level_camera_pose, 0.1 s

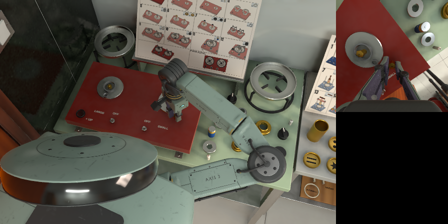R -23 1054 587, 0 100 -1, 52 -1 -85, 16. Base. Camera 1918, -4 87 49, 100 5 0
R494763397500600499552499415016 B500500500

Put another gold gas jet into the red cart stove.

R484762403500600500565500424000
